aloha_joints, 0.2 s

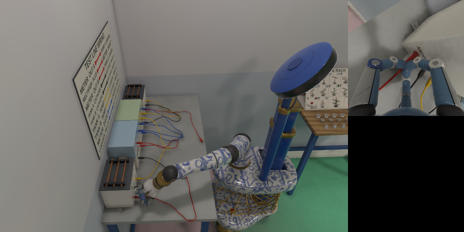R joints -67 56 -64 55 31 55 89, 654 376 36, 63 -4 -78, 33 -89 32, 0, tips 0 -9 133, 5 3 130, -8 6 134. Torso joints 289. Base. Camera 460 1096 1134, 1 -78 -63, -100 1 -3
[-1.173, 0.985, -1.117, 0.967, 0.537, 0.968, 1.550, 0.00, 0.000, -0.009, 0.133, 0.005, 0.003, 0.130, -0.008, 0.006, 0.134, 0.289, 0.000, 0.000, 0.000]

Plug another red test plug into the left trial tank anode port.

[-1.136, 1.004, -1.107, 0.918, 0.543, 0.979, 1.553, 0.00, 0.000, 0.003, 0.125, -0.005, -0.003, 0.121, 0.008, -0.005, 0.120, 0.289, 0.000, 0.000, 0.000]
